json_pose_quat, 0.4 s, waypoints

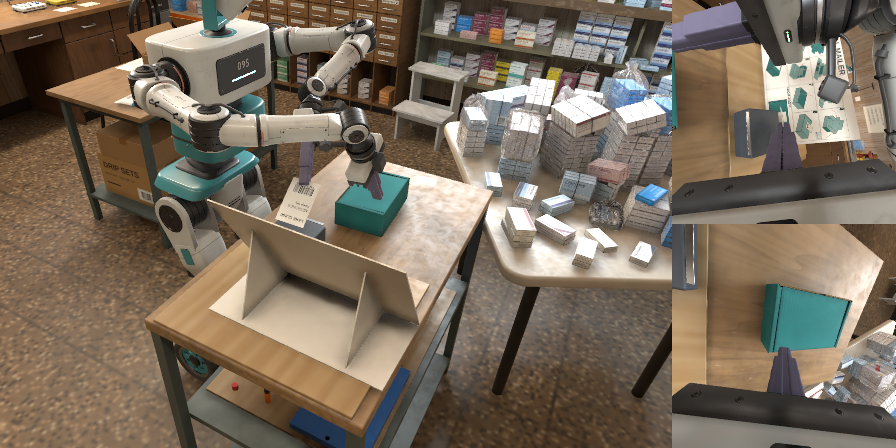R 601 -46 128, 7 46 -89, -11 89 45, 0. L 468 -183 191, 39 -74 -55, 5 -58 81, 0. Base. Camera 1050 -1058 811, -40 71 -58, 86 51 3
{"right": {"position": [0.601, -0.046, 0.128], "rotation": [0.046, -0.044, 0.970, 0.234], "gripper": 0.000}, "left": {"position": [0.468, -0.183, 0.191], "rotation": [0.445, 0.872, 0.115, 0.168], "gripper": 0.000}, "base": [0.000, 0.000, 0.000]}

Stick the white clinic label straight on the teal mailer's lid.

{"right": {"position": [0.602, -0.046, 0.129]}, "left": {"position": [0.483, -0.126, 0.209], "rotation": [0.367, 0.846, 0.310, 0.232]}}
